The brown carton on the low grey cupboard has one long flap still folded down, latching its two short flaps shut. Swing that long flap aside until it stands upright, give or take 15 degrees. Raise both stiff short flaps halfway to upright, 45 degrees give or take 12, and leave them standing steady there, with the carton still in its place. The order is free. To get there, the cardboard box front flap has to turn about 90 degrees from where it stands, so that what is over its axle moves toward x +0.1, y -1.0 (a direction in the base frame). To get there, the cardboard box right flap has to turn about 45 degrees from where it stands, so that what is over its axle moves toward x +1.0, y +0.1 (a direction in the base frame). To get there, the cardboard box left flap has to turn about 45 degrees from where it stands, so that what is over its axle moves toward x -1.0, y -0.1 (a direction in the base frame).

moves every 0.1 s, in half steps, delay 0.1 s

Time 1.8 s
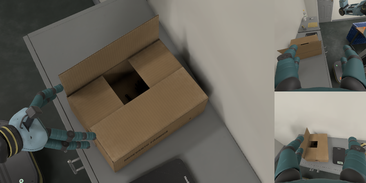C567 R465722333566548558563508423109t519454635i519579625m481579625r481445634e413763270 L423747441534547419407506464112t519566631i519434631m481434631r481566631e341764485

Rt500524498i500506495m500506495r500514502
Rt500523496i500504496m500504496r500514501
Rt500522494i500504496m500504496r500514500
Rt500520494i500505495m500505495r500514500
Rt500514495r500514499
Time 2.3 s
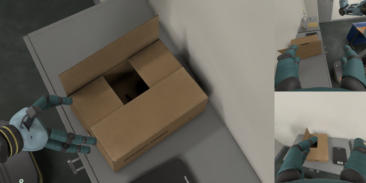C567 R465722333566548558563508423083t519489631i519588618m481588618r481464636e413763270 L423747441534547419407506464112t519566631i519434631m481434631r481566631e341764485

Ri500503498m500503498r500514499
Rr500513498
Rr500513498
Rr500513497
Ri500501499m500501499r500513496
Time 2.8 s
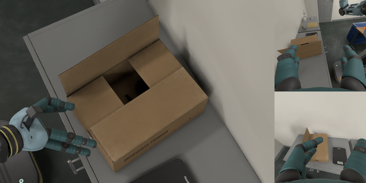C567 R465722333566548558563508423076t519500627i519592615m481592615r481483635e413763270 L423747441534547419407506464112t519566631i519434631m481434631r481566631e341764485

Rr500510496
R494498500r500508496
R494496500i500501499m500501499r500506497
Ri500501499m500501499r500505497
Rr500504497
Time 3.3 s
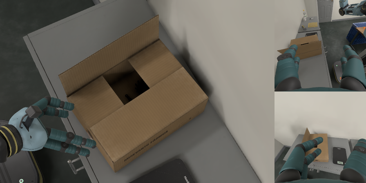C567 R465722333566548558563508423077t519500627i519593614m481593614r481496629e413763270 L423747441534547419407506464112t519566631i519434631m481434631r481566631e341764485

Rr500503497
Rr500503497
Rr500503497
hold
R499502502
R509510506501498504500e505506505
R521522514504496509500e511510513
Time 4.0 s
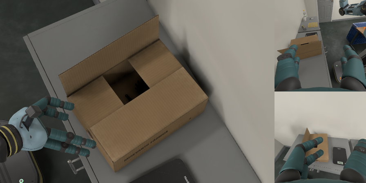C567 R465722333566548558563508423078t519500627i519594614m481594614r481502625e413763269 L423747441534547419407506464112t519566631i519434631m481434631r481566631e341764485

R536536522506496516500e517514521
R549550534505494520500e523520529
R559566551504492526500e533520540
R565582569503488530500e539520550
R565596590500486533500e544518559
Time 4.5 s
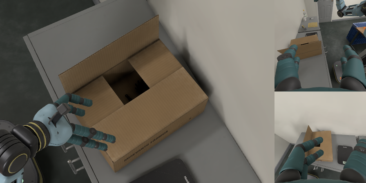C567 R475732340555555563565519426078t519500627i519594614m481594614r481502624e417766274 L423747441535547419407506464112t519566631i519434631m481434631r481566631e341764485

R562610611494484531500e546518568
R553624630487482532500e550512577
R540634645478480527500e550504584
R526640652471480523500e550496592
R513642653462478517500e547486595
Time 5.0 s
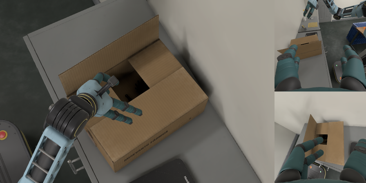C567 R486757366532571563568529433078t519500627i519594614m481594614r481502624e427769289 L423747441535547419407506464112t519566631i519434631m481434631r481566631e341764485

R502642641456478511500e544476599
R498634624450480503500e538468597
R499624599446482494500e533460594
R506610572443484487500e526456590
R515592545444486479500e520452582
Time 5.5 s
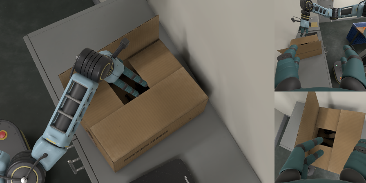C567 R487787393520590538577510437078t519500627i519594614m481594614r481502624e435764309 L423747441535547419407506464112t519566631i519434631m481434631r481566631e341764485

R525570521445490475500e514450574
R534550503449492472500e510450565
R540530490454494471500e506456557
R540514484462496473500e502464546
R536502483469498477500e500472539
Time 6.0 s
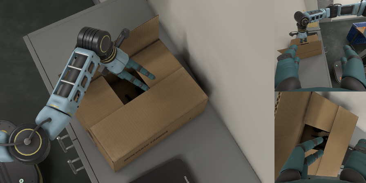C567 R493800396534594507580476444078t519500627i519594614m481594614r481502624e438754324 L423747441535547419407506464112t519566631i519434631m481434631r481566631e341764485

R527496484478500482500e499476527
R515496490
hold
R501498498
hold
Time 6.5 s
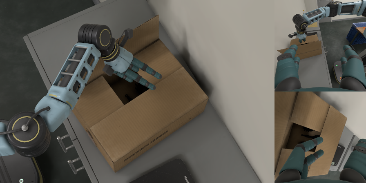C567 R498800393544589494576459450078t519500627i519594614m481594614r481502624e438749328 L423747441535547419407506464112t519566631i519434631m481434631r481566631e341764485

hold
R501526498
R503556497
R503584497498498499500
R501594496
R499594496
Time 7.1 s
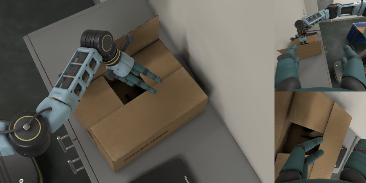C567 R499810393544589493576458451078t519500627i519594614m481594614r481502624e437752330 L423747441535547419407506464112t519566631i519434631m481434631r481566631e341764485

R500586494
R503572488
R507556483
R513540473
R519526466
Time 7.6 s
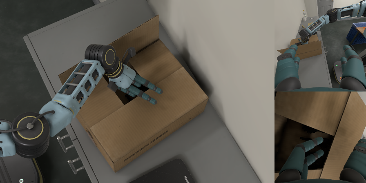C567 R501826392545589493576458451078t519500627i519594614m481594614r481502624e436760331 L423747441535547419407506464112t519566631i519434631m481434631r481566631e341764485

R523508461
R522490462
R518470472
R511454480
R505440489501502498500
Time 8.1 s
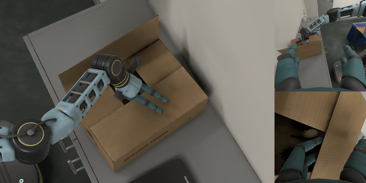C567 R505826385545589493576458451078t519500627i519594614m481594614r481502624e437760328 L423747441534547419407506464112t519566631i519434631m481434631r481566631e341764485

R503428490497502495500
R506416485496502493500r500501499
R513410474492502490500
R525410459493504488500
R532414449491504485500r500501499
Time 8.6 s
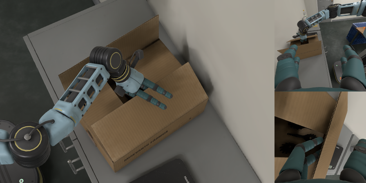C567 R508810382549587491574453451078t519500627i519594614m481594614r481502624e438754323 L423747441534547419407506464112t519566631i519434631m481434631r481566631e341764485

R542426437491504485500
R546440427491502485500r500500499
R549456426491502485500
R545470431493502488500r500499500
R529484452r500500501
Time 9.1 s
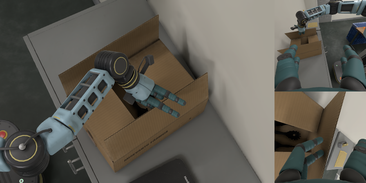C567 R518796368558580485567443452078t519500627i519594614m481594614r481502623e438748316 L423747441534547419407506464112t519566631i519434631m481434631r481566631e341764485

hold
hold
R499498498
hold
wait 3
R499498498
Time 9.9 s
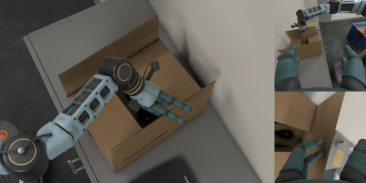C567 R521795364559579484566441453078t519500627i519594614m481594614r481501625e438747314 L423747441534547419407506464112t519566631i519434631m481434631r481566631e341764485

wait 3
R482496520498498499500
R465496545498496499500
R446514573499494502500
R435538588501490504500
R436572586505488512500
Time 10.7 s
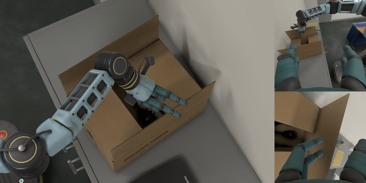C567 R517795369559579484566441455078t519500627i519594614m481594614r481502624e438747316 L423747441534547419407506464112t519566631i519434631m481434631r481566631e341764485

R446596571509488515500
R468604543510490515500
R485600519510494511500
R495590505
R498582499
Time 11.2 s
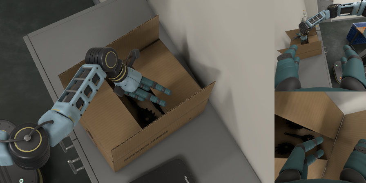C567 R507812383554584491574448457078t519500627i519594614m481594614r481502624e438755323 L423747441535547419407506464112t519566631i519434631m481434631r481566631e341764485

R502572501
R505562505
R514548510
R521536516
R528514520
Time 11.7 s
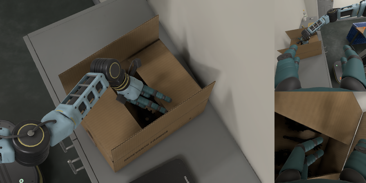C567 R509829384552585493575450457078t519500627i519594614m481594614r481502624e436762328 L423747441535547419407506464112t519566631i519434631m481434631r481566631e341764485

R528496520
R521474516
R510458509
R503444503499500496500
R502434501498500493500
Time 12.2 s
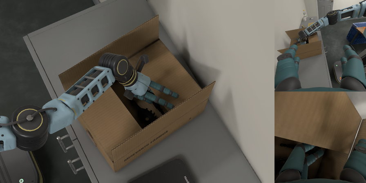C567 R514829388552585493575450457078t519500627i519594614m481594614r481502624e434762337 L423747441534547419407506464112t519566631i519434631m481434631r481566631e341764485

R511422507493502486500
R519416513489504479500
R527420524488506474500
R529430524488506474500
R522454518492504481500
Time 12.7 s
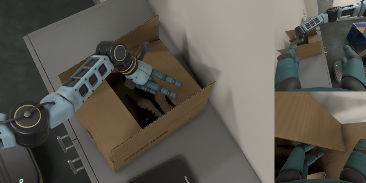C567 R517813390561578488569441458078t519500627i519594614m481594614r481502624e435756338 L423747441534547419407506464112t519566631i519434631m481434631r481566631e341764485

hold
R502490501
hold
hold
hold
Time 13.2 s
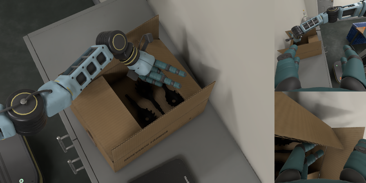C567 R521807393567573485563434459078t519500627i519594614m481594614r481502624e434754344 L423747441535547419407506464112t519566631i519434631m481434631r481566631e341764485

hold
R480500489505514495500
R464500478512530493500
R451500466521550489500
R447500457528564487500
R451500450531576485500
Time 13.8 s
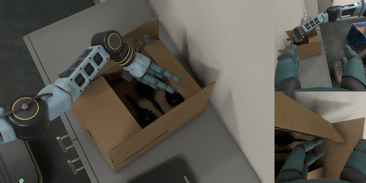C567 R516807390567572480554435447078t519500627i519594614m481594614r481502624e435754340 L423747441534547419407506464112t519566631i519434631m481434631r481566631e341764485

R456500447533580486500
R465502445532584488500
R469504444532584490500
R476508444531584492500
R481512445529580493500
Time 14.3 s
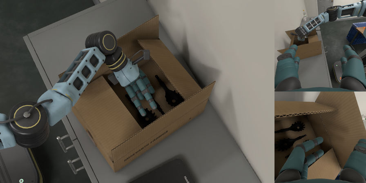C567 R508808379556573461507449414078t519500627i519594614m481594614r481502624e436755337 L423747441534547419407506464112t519566631i519434631m481434631r481566631e341764485

R490520452522568494500
R493530463516550496500
R496548476509530498500
R495562486
R494568492
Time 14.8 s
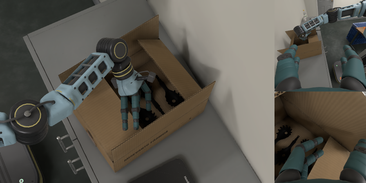C567 R506812371540578452467463413078t519500627i519594614m481594614r481502624e435758339 L423747441535547419407506464112t519566631i519434631m481434631r481566631e341764485

R490564491
R483554487
R476540481
R469522477
R467502477
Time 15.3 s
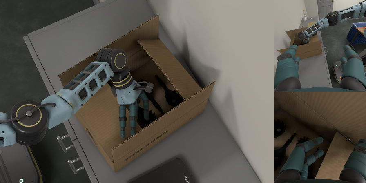C567 R504826368538578451464464414078t519500627i519594614m481594614r481502624e433764339 L423747441535547419407506464112t519566631i519434631m481434631r481566631e341764485

R474480481
R483462487
R489444493e507486481
R491434494r500500499
R483422487
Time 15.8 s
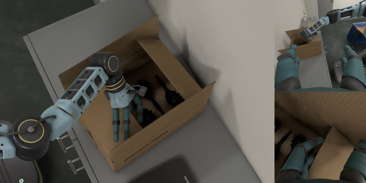C567 R500822365539578451464464414078t519500627i519594614m481594614r481502624e436762330 L423747441534547419407506464112t519566631i519434631m481434631r481566631e341764485

R472416480
R463420474
R462432473
R473454478
R485476488
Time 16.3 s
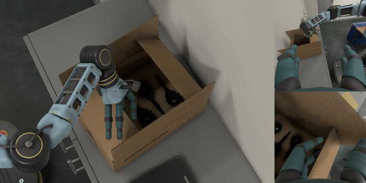C567 R495806362539579452465464413078t519500627i519594614m481594614r481501624e438757320 L423747441534547419407506464112t519566631i519434631m481434631r481566631e341764485

hold
hold
hold
hold
R507490520507496498500t500471504i500457518m500457518r500461507
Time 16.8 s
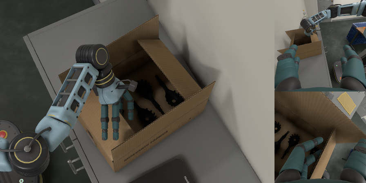C567 R493804360538578451464464414078t519500627i519594614m481594614r481501624e438756318 L423747441534547419407506464112t519566631i519434631m481434631r481566631e341764485

R518476542514492495500t500452505i500462518m500462518r500448508
R519450561527484493500t500448504i500476512m500476512r500440505
R509424567540478490500t500461500i500497502m500497502r500457500
R488394555550472490500
R469372539558468493500t500488498
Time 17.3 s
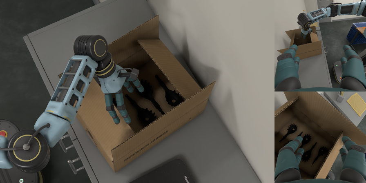C567 R496795371545584469472480406105t519442633i519564631m481564631r481440632e438753319 L423747441534547419407506464112t519566631i519434631m481434631r481566631e341764485

R453360523561466497500
R447360513560468501500
R452378508551474503500
R463404507538480504500
R478438506522488504500
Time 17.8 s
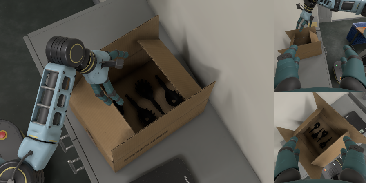C567 R488770376548587511492517402112t519435631i519566631m481566631r481434631e436747302 L423747441534547419407506464112t519566631i519434631m481434631r481566631e341764485

hold
R494488500504498501500
hold
hold
hold
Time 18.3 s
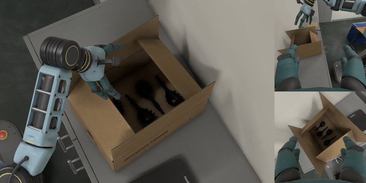C567 R485762377546586523497527404112t519434631i519566631m481566631r481434631e435746299 L423747441534547419407506464112t519566631i519434631m481434631r481566631e341764485

hold
R498500499
hold
hold
hold
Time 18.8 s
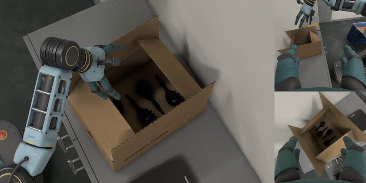C567 R485762377546586523497527404112t519434631i519566631m481566631r481434631e435746299 L423747441534547419407506464112t519566631i519434631m481434631r481566631e341764485

hold
hold
hold
hold
hold
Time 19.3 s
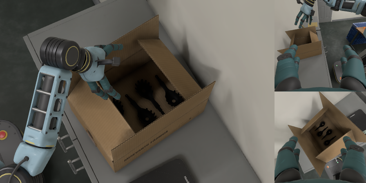C567 R485762377546586523497527404112t519434631i519566631m481566631r481434631e435746299 L423747441534547419407506464112t519566631i519434631m481434631r481566631e341764485

done
